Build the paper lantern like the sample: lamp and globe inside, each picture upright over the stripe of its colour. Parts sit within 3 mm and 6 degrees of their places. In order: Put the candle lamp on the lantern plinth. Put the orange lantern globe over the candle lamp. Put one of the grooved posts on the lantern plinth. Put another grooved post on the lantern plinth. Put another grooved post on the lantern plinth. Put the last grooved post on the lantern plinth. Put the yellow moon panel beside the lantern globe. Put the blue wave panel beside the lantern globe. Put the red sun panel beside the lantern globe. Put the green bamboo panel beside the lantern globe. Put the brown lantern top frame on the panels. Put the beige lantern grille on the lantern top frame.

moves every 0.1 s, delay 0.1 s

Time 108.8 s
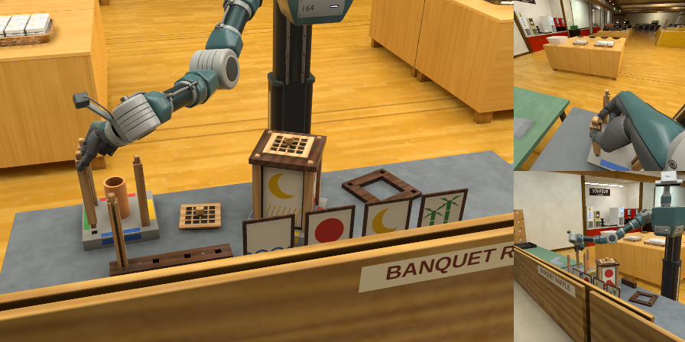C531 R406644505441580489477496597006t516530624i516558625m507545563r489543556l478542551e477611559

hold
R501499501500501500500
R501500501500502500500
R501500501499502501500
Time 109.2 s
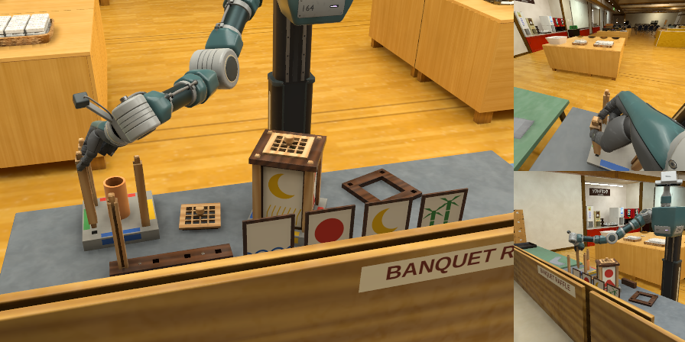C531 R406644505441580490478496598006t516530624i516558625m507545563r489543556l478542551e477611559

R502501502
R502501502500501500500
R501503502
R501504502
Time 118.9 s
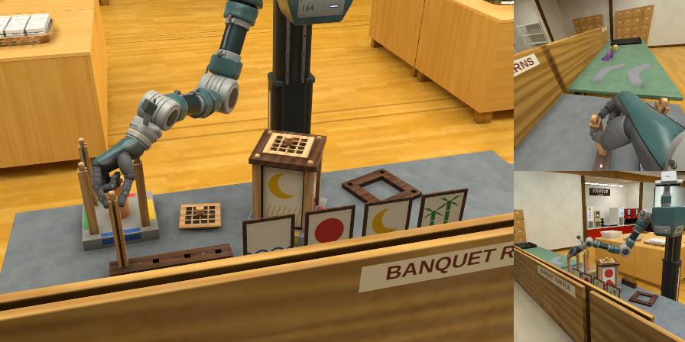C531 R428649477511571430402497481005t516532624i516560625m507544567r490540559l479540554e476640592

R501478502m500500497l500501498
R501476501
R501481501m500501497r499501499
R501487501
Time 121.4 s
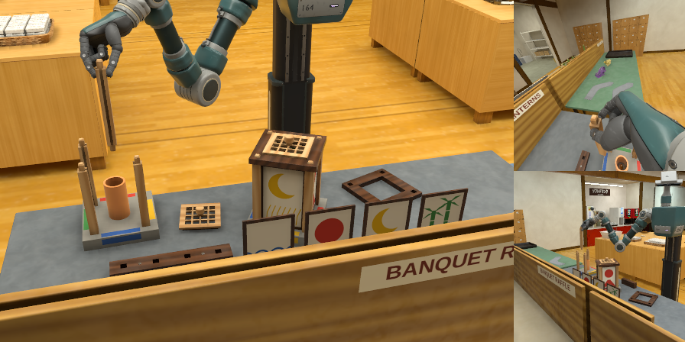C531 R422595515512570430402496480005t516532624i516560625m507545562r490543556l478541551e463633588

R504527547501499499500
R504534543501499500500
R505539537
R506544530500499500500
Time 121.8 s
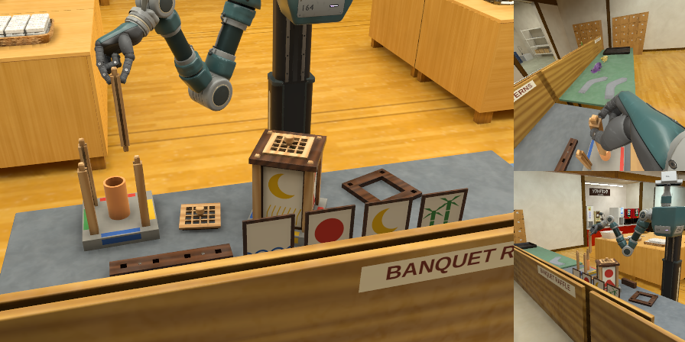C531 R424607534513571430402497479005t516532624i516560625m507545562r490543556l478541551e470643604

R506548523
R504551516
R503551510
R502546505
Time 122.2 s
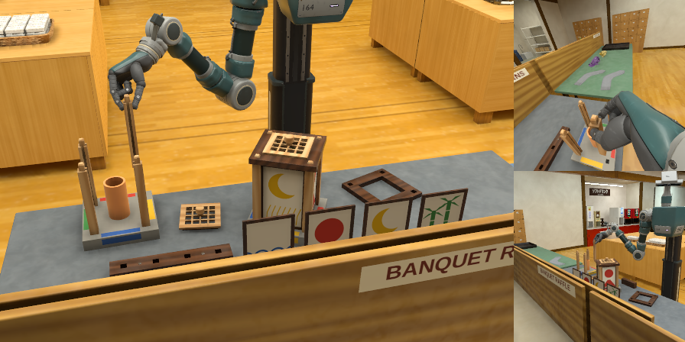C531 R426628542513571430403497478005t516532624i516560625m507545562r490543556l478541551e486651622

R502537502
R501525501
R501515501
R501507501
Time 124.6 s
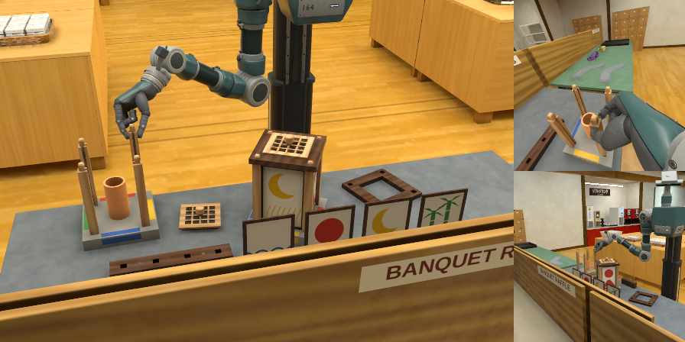C531 R426645542513571431402496478005t516532624i516560625m507545562r490543556l478541551e497652632

R500507501e495499510
R501508501e498499507
R501507501e500500504
R501507501
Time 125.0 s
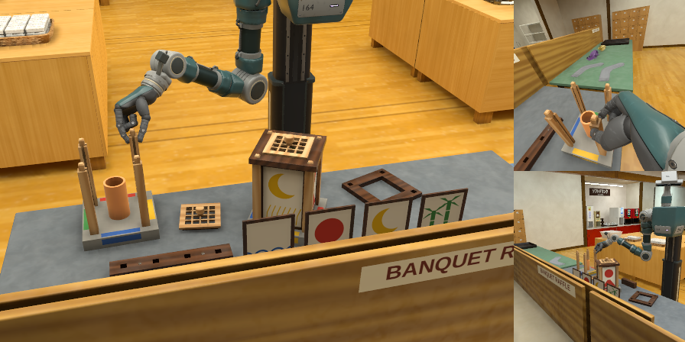C531 R426648542513571431402496478005t516532624i516560625m507545562r490543556l478541551e495652636

R501505500
R501503500
hold
hold
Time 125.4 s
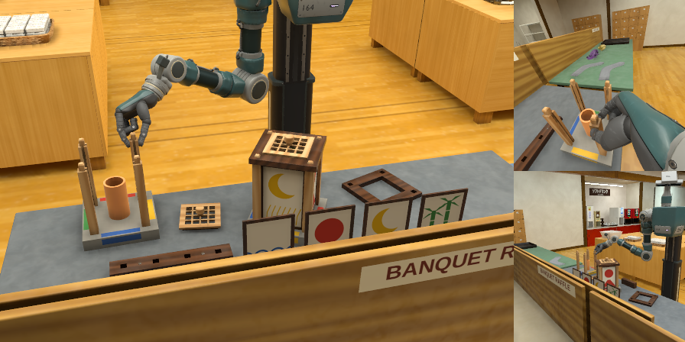C531 R426650542513571431402496478005t516532624i516560625m507545562r490543556l478541551e496652637

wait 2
Rt501513496i502486495
Rt499500500i500499500
Rt500499500i500501500
Rt500499500i500502500
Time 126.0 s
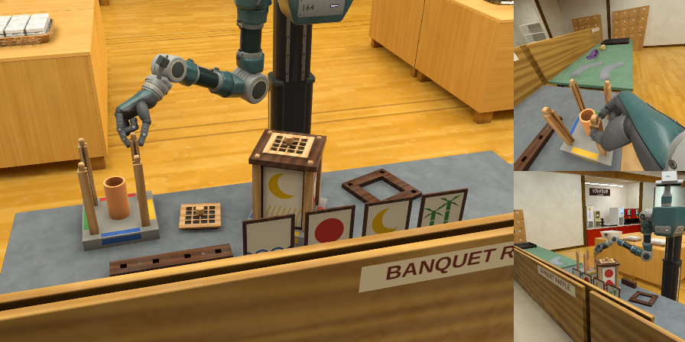C531 R426650542513571431402496478007t515531624i516561626m507545562r490543556l478541551e496652637

Rt500499500i500502500
Rt500498500i500502500
Rt500491500i500509500m500499504r500498503l500499502
Rt500490500i500510500m500500505r500499503l500498505
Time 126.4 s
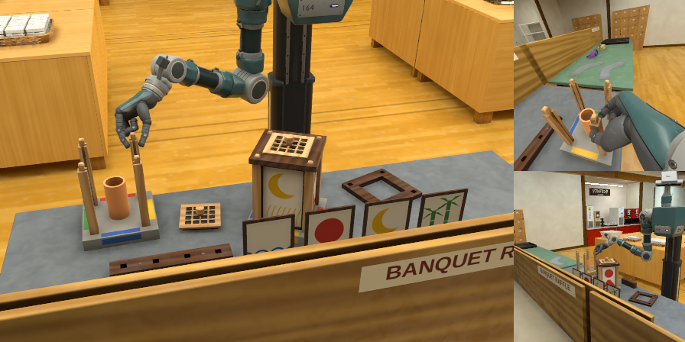C531 R426650542513571431402496478011t515529624i516564626m507545562r490543556l478541551e496652637

Rt500493500m500498508r500498507
R501499501m499499508r500500504
Rl501500502
Rr500500502l501500502
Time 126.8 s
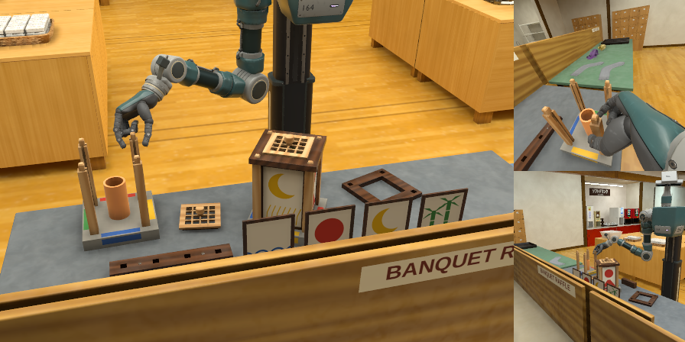C531 R426650542513571431402496478023t515521624i516573626m506543572r490541562l478539556e496652637

Rm500500502
Rr500500502l500500502
R501499501r500500502
hold
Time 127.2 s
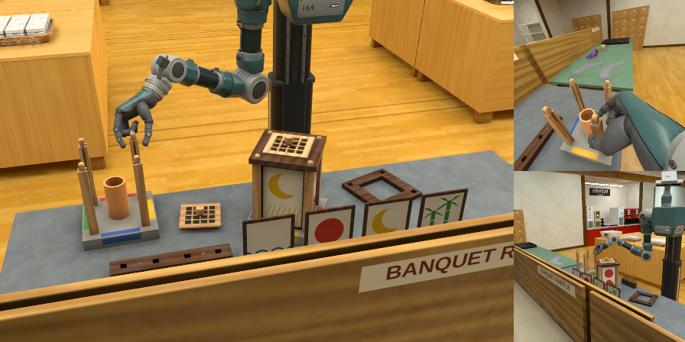C531 R426650542513571431402496478023t515520624i516574626m506543574r490541564l479539558e496652637

R501497501r500499501
R500495502r500499501
R500491504
R499487507
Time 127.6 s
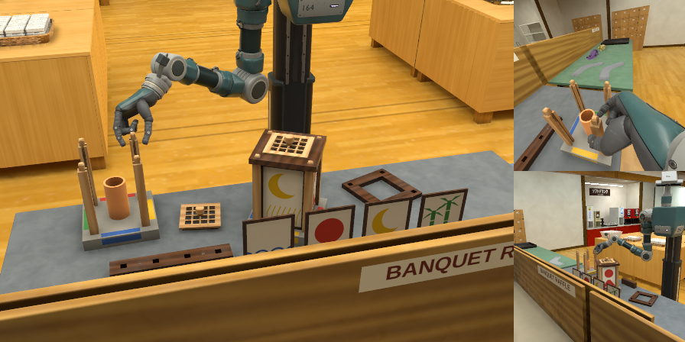C531 R426649543513571431402496478023t515520624i516574626m506543574r490540566l478539559e496652637

R499483508
R499482508
R500485507
R500490506
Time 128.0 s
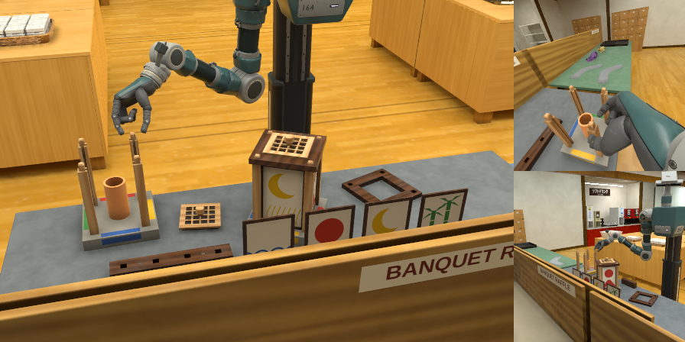C531 R425642546512571431402496478023t515520624i516574626m506543574r490540566l478539559e493652637

R500493503
hold
hold
hold
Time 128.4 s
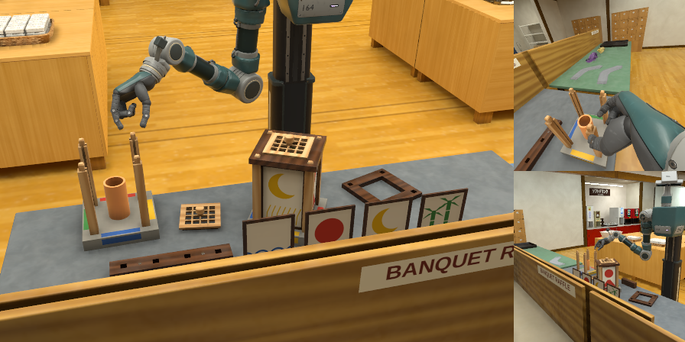C531 R425640547513571431403496478023t515520624i516574626m506543574r490540566l478539559e492652637

Rt500499500i500501500
Rt499492502i501509502m499501512
Rt499481502i503519502m499513534
Rt500473500i505524500m498544548
Rt501475497i504521497m500558538
Ri505514497m501545517
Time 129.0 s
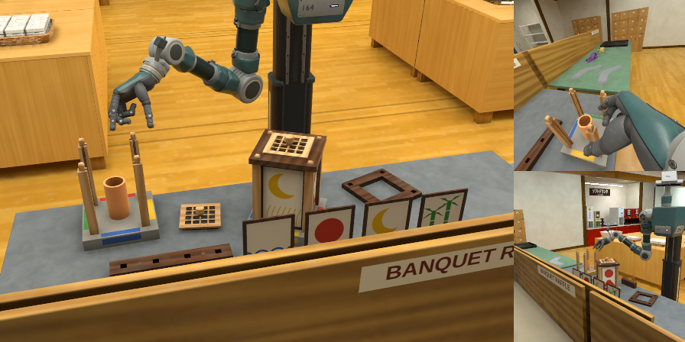C531 R425640547513571431403496478068t515498626i519596627m505567618r490540566l478539559e492652637

Rt500493498m502526502
Ri503503499m501511499
hold
hold
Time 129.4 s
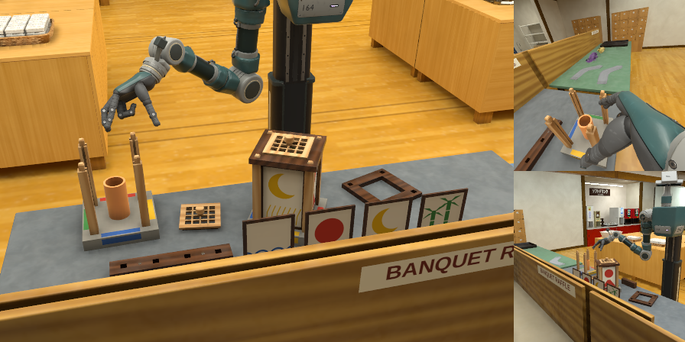C531 R425640547513571431403496478096t515488623i523604625m506605625r490540566l478539559e492652637

R501495501t500505501i500495500m500493500
R502489500t500511501i500489500m500487500
R505480496500498500500t500512501i500490500m500487500
R510476491501496500500t500513500m500488500
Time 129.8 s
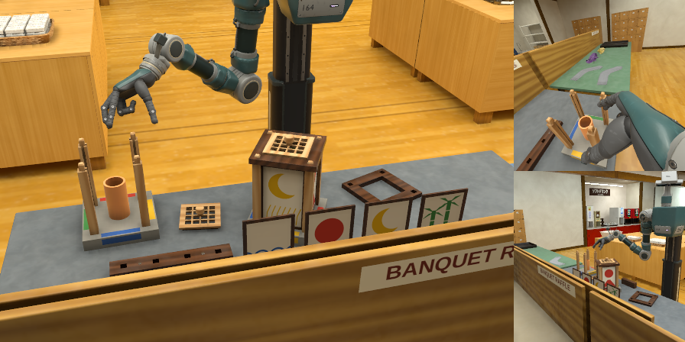C531 R425637547513572431403496478086t515495624i523595627m506597625r490540566l478539559e491652637

R517480483501493501500t500513500i500493499m500488500
R525488476502489501500t500513500i500489500m500488500e477496495
R533494470502486502500t500513500i500488500m500488500e464492506
R537499468502485502500t500512500i500488500m500488500e463491504
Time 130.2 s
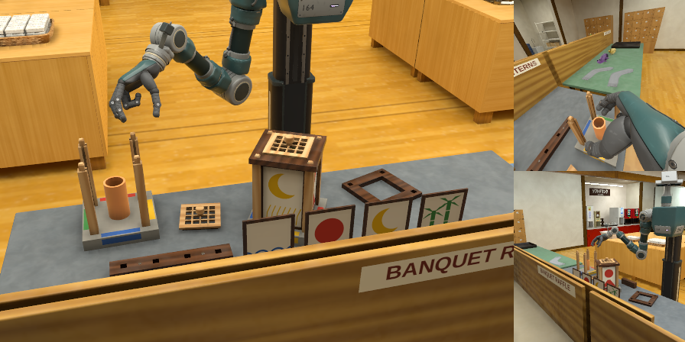C531 R434630538521573435406496465058t515511624i523585625m506582625r490540566l478539559e483651632

R541500467502484502500t500510500i500488500m500488500e476493491
R543500467502483502500t500509500i500489500m500495500
R545499468502484502500t500502500i500495500m500495500
R545499469502484502500t500502500i500496500
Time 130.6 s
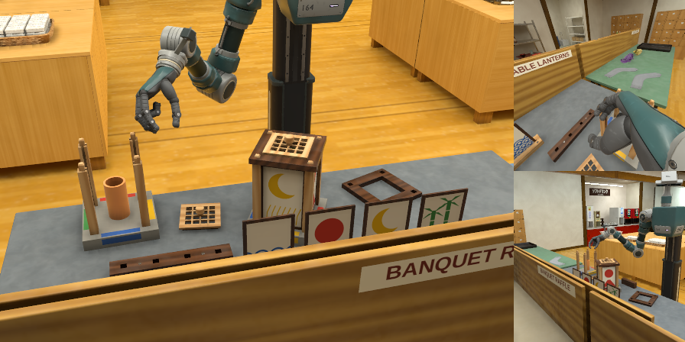C531 R452630524533576444417494444033t515523624i523570626m506571625r490540566l478539559e472648629

R545499471502484502500m500498500
R545499473502485502500t501510498i500494499m500496499r500500498l501500499
R547499474501485503500t500501500i500499500m501500500r500500501l501500501
R548499475501485503500t500507499i500497499m500496499r500500499l501500500
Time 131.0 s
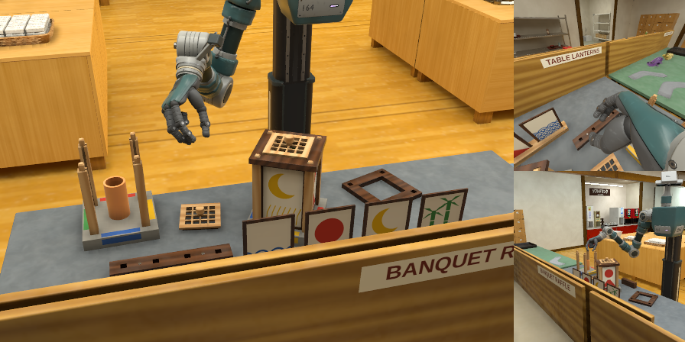C531 R471630511541579455432494427024t516527624i524566625m506567625r490540565l479539559e471647617

R548498477501485502500t499497501i500503501m500502501r500500501l500500501
R549498479501485502500i500502500
R550499480500485502500
R551499481500486503500
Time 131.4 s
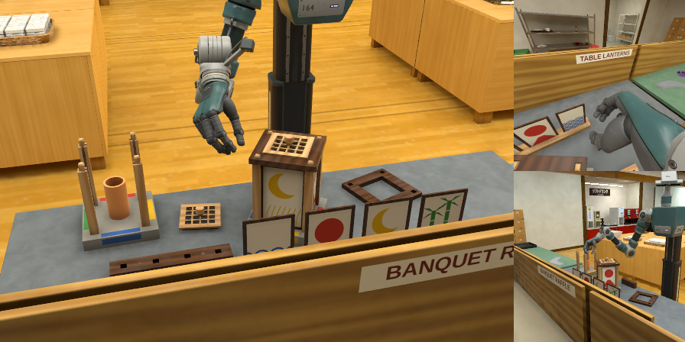C531 R492630501547582467451493413027t515526624i524568625m506568626r490540566l479539559e473645605

R551499483500486503500
R551499485500486503500
R552499486500486502500
R553498487500486502500
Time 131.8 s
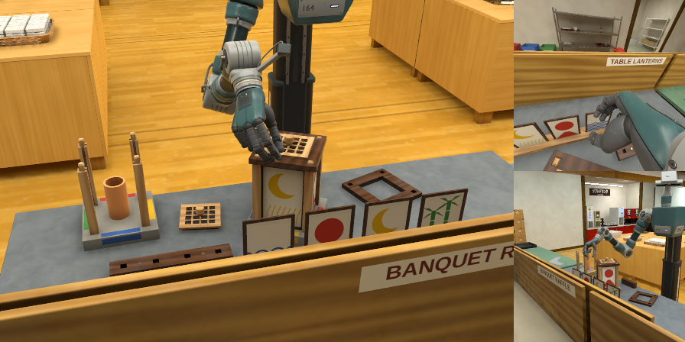C531 R514630493549584478470492405028t515525624i524568625m506569626r490540566l479539560e478642594

R553499489499486503500
R553499490499486503500
R553499492500486502500
R554499493499486502500
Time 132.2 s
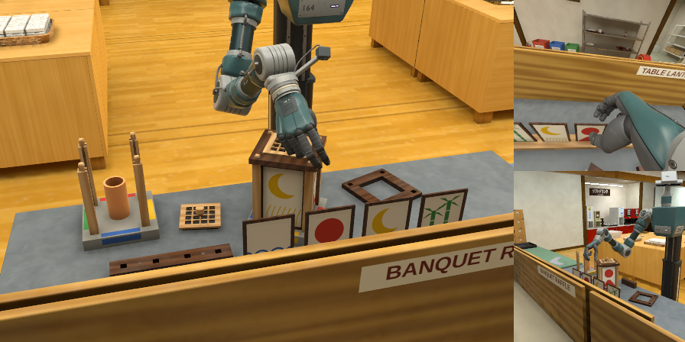C531 R537630488549586488491491401028t515525624i524568625m506569626r490540566l479539560e487638583

R553502495499486502500
R553505497499487502500e514486481
R549514498499489502500e506487484
R541524499499491502500e501490488
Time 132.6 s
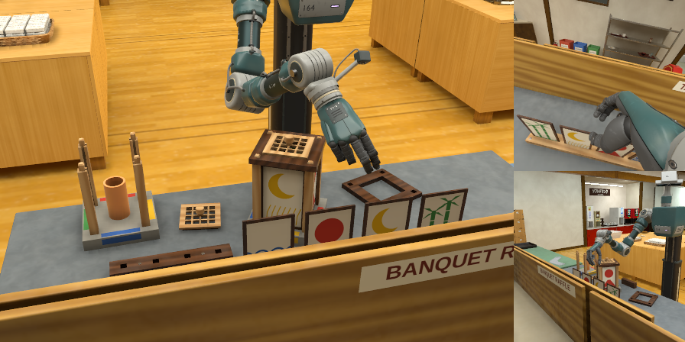C531 R560632485547588497512490401028t515525624i524568625m506569626r490540566l479539560e495633575

R530530501499494501500e502496495
R520529502499497500500
R512523503
R506515502e499500500
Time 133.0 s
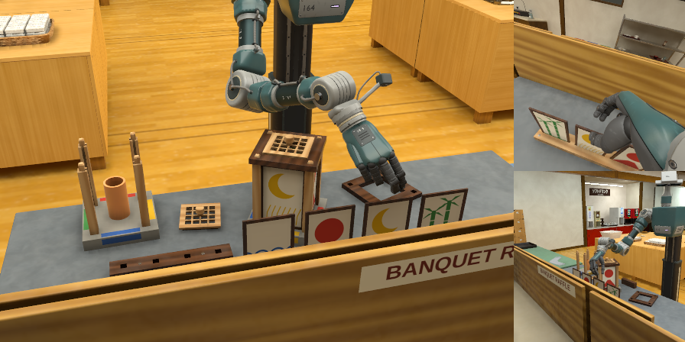C531 R572645485546589500520490403028t515525624i524568625m506569626r490540566l479539560e497631572

R502507501
hold
hold
hold
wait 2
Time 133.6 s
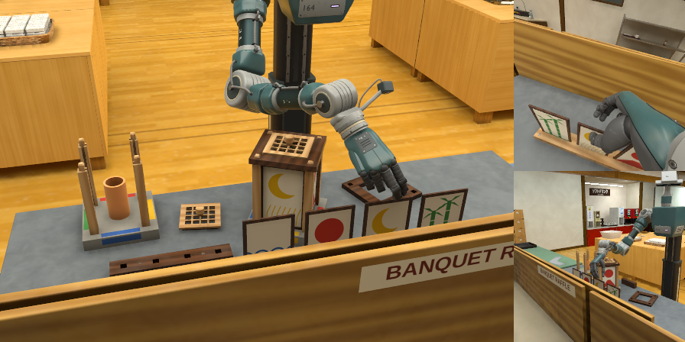C531 R573647485546589500520490402028t515525624i524568625m506569626r490540566l479539560e496631572

hold
R503503501m500499500
R505508501t500502500i500498500m500497500
R507512501501499500500t501504499i500499500m500498499e500498497
R507514501t501509498i500497499m500496498r500500497l500500498e496495495
R505513500t500504500i500496500m500495500r499500500l500499500e497497497
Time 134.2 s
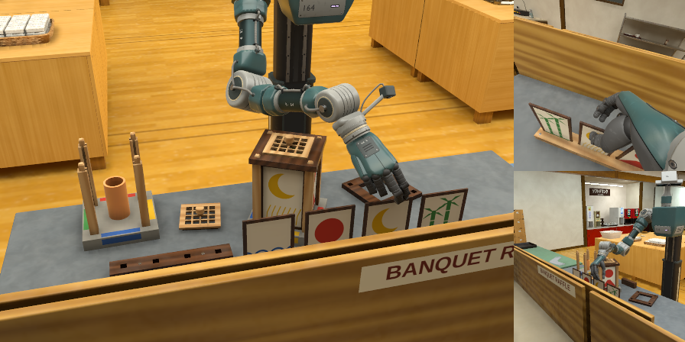C531 R575651485547588501520490403025t515527624i524567625m506567626r490540566l479539560e497631572

R504510502r500500501
R503505502t499500501m500497501l500500501
Rt500503500i500496500m500495500
Rt500504500i500496500m500495500
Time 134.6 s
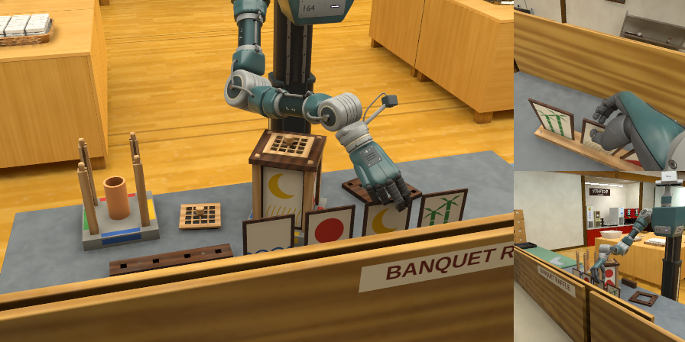C531 R576655485547588501520491403016t515531624i524563625m506562625r490540566l478539559e497631572

Rt500504500i500496500m500495500
Rt500504500i500496500m500495500
Rt500504500i500496500m500495500
Rt500504500i500495500m500495500
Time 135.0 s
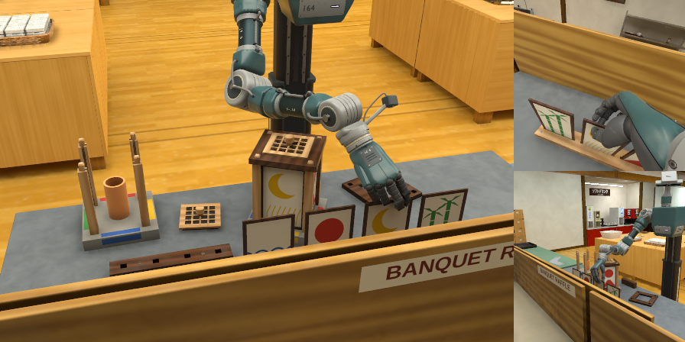C531 R576655485547588501520491403007t515535624i524559625m506556626r490540566l478539560e497631572

Rt500502500i500495500m500499499
Rt500499500i500495500m500500499
Rt500503499i500499500m500497499
Rt500507498i499499499m500495499r500500498l501500499
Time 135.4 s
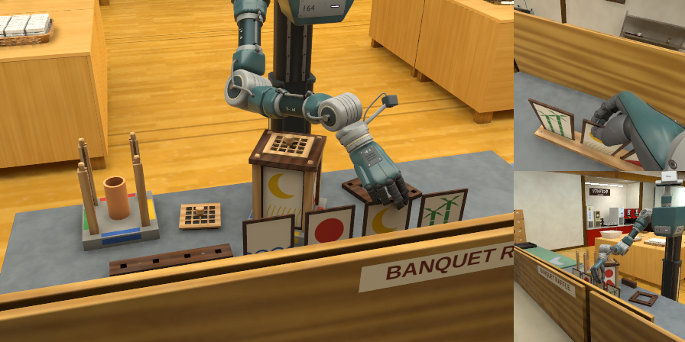C531 R576655485547588501520491403002t515536625i524554626m506554625r490540566l478539560e497631572

Rt501513496i499498498m500493498r500500497l501500497
Ri499497498
Rm499494497r500500497
Rt501510497i499496499m499493497r500500497l501500497
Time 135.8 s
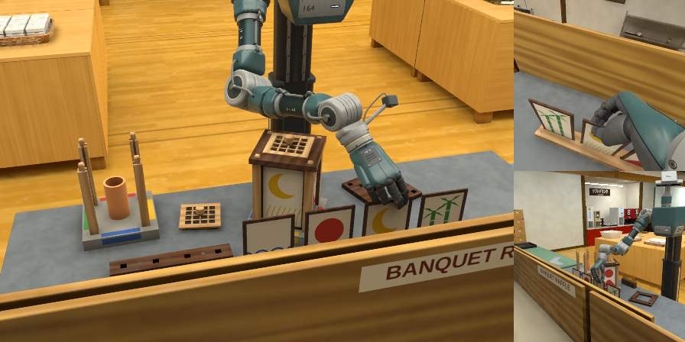C531 R576655485547588501520491403000t515538624i523554625m507553626r490540564l479539557e497631572

R500500502
Rr500500497
Rr500500497l500500498
R501500501
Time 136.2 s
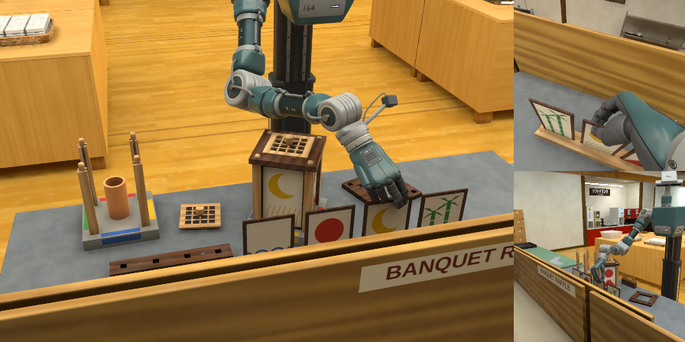C531 R576655485547588501520491403000t515538624i523553625m507553626r491540560l479539554e497631572

Ri500497499r500501497l500501498
R501498502
R501494502
R501488501
R500482501m499493496r499501499l500501499
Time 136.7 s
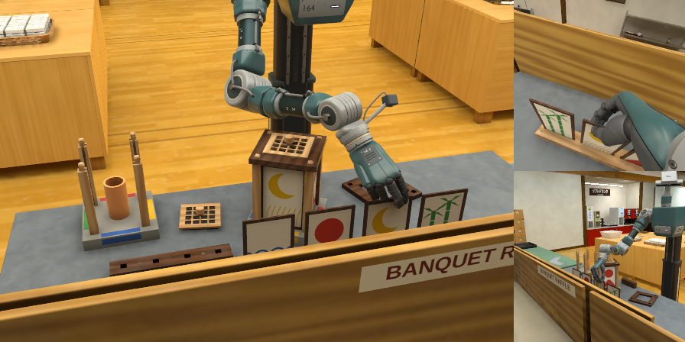C531 R576654485547588501520491403000t515538624i524553625m507553626r491541557l479540552e497631572

R500478502
R501475502
R501477501
R501484501r500502499l500501500
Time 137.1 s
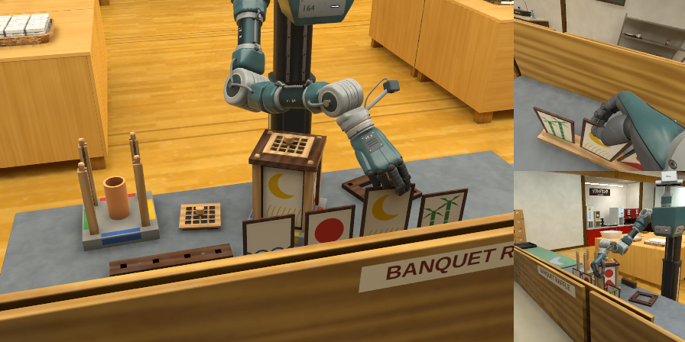C531 R576646485547588501520491403000t516538624i524553625m507552625r490542557l479541551e496629570

R500491501
hold
hold
hold
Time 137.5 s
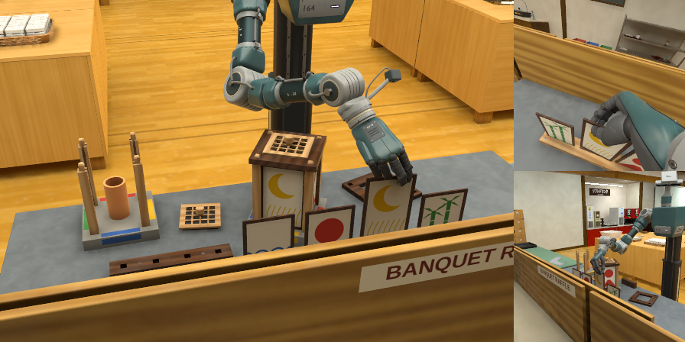C531 R576641485547588501521491403000t516538624i524553625m507552625r490543556l478542551e496628568

R501494501
R501488501
R501476501
R501467501500501500500
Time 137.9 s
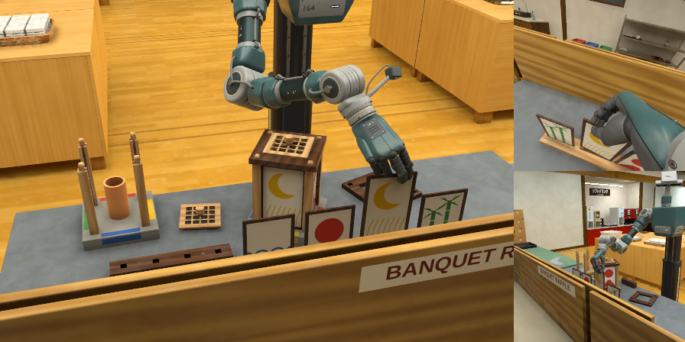C531 R576639485547588501521491403000t516538624i524553625m507552625r490543556l478542551e496627568

R501456500
R500449501
R497446504500501500500
R493447508500503500500e498479485
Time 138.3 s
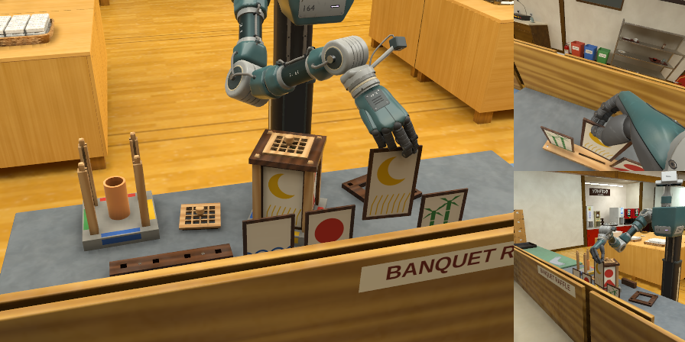C531 R576621485547588501520491402000t516538624i524553625m507552625r490543556l478542551e498621562

R484453515500506500500
R474461522500509500500
R466472528500512500500
R460481531500514500500
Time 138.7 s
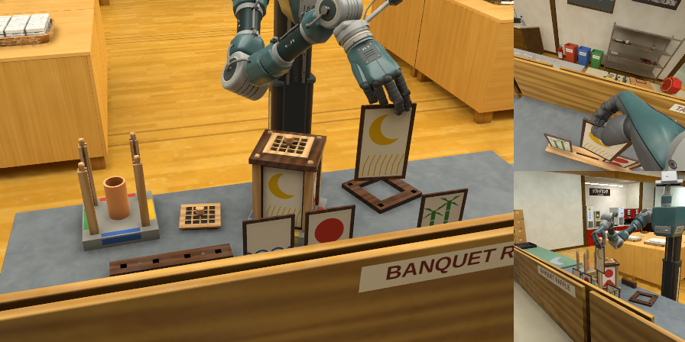C531 R569602491547588497512491401000t516538624i524553625m507552625r490543556l478542551e495615558

R457487531501516500500
R456489530501516501500
R456489528501516501500
R455489526501516500500
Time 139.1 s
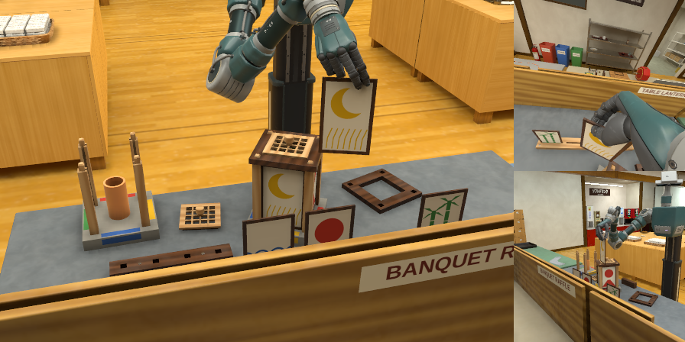C531 R550595503545588487489491401000t516538624i524554625m507552625r490543556l478542551e485618562

R453489525501516500500e469495505
R452489523501517501500e455483504
R450488520501517501500e448475505
R450488518501517500500e440466510
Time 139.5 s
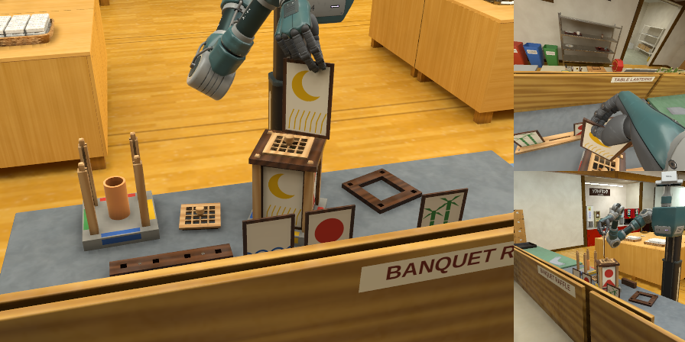C531 R530590513541588477465491407000t516538624i524553625m507552625r490543556l478542551e471616564

R450488516501517500500e438460515
R450488514501516500500e442460522
R450488512501516500500e449464527
R449488510500516501500e451462533
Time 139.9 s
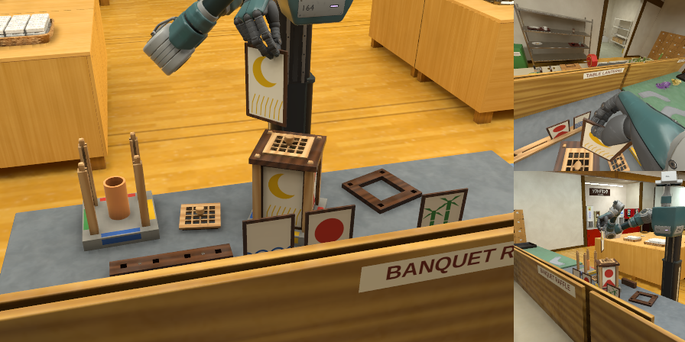C531 R508586520534589468443493418000t516538624i524553625m507552625r490543556l478542551e447600571

R449488508500515501500e451457541
R449488507500515500500e456451547
R449488506500516500500e463454549
R448489504501515500500
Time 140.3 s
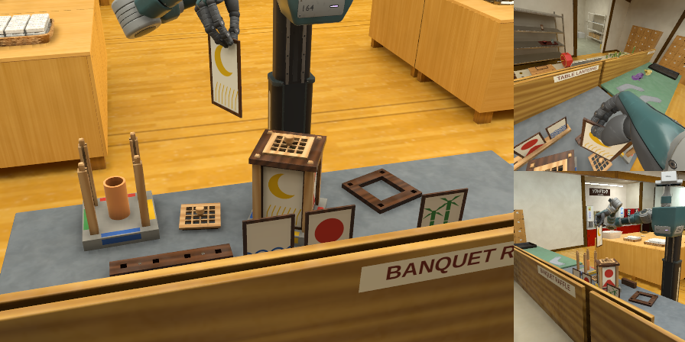C531 R485581523526589462426493433000t516538624i524553625m507552625r490543556l478542551e427582587

R448489502501515500500
R449489501500514500500e484440556
R449491501499514500500
R448496500500514500500
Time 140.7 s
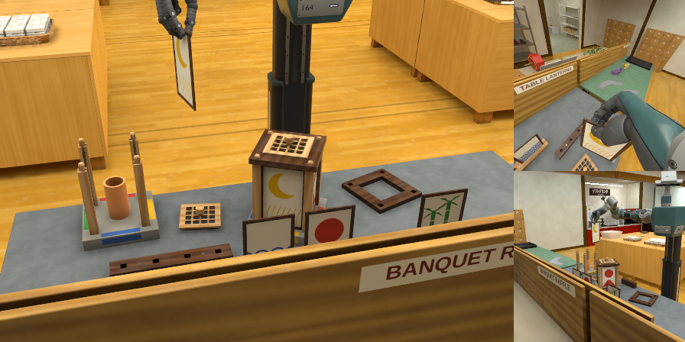C531 R463577524517589458413494451000t516538624i524554625m507552625r490543556l478542551e417560609

R450506499500513501500
R453516498500512501500
R462529498500510501500
R472538499500508500500
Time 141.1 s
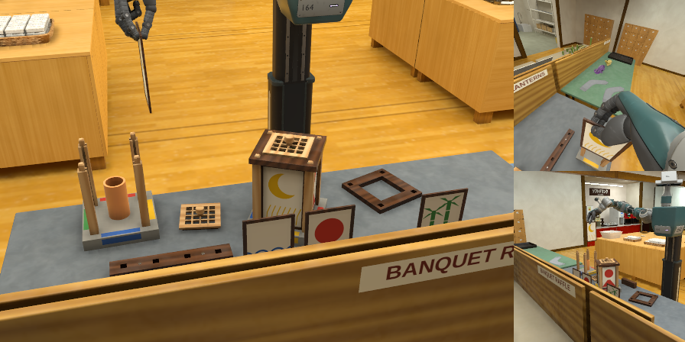C531 R440579523509589456405494469000t516538624i524553625m507552625r490543556l478542551e417547623

R484540500500505500500
R493536501
R499526501
R501515501
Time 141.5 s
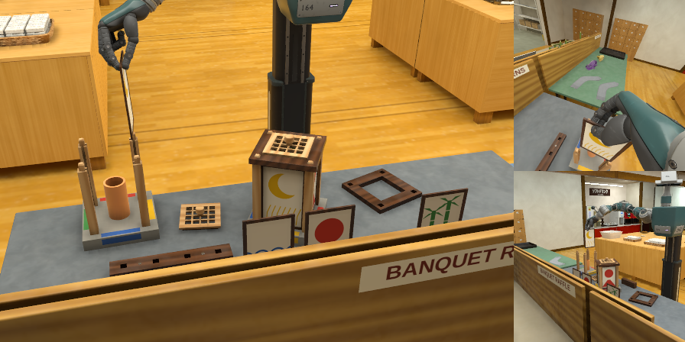C531 R431596522506589455403495477000t516538624i524554625m507552625r490543556l478542551e417546624

R502506501
hold
hold
hold
hold
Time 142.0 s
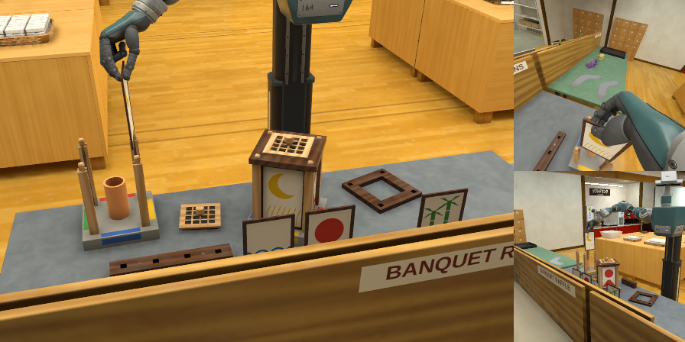C531 R431600522506589455403495477000t516538624i524554625m507552625r490543556l478542551e417546624

Rt500510497i499498499m499493496
hold
hold
R501500501
R502501501500498501500
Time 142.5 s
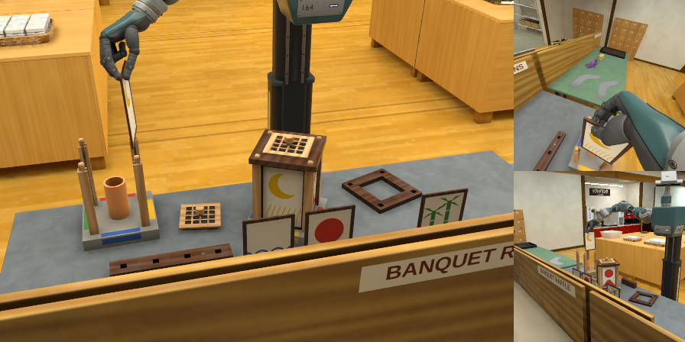C531 R431600522506589455403495477000t516538624i524554625m507552625r490543556l478542551e417546624

R503502501500496501500
R503503501499494501500
R503504501499494501500
R502505501500495500500
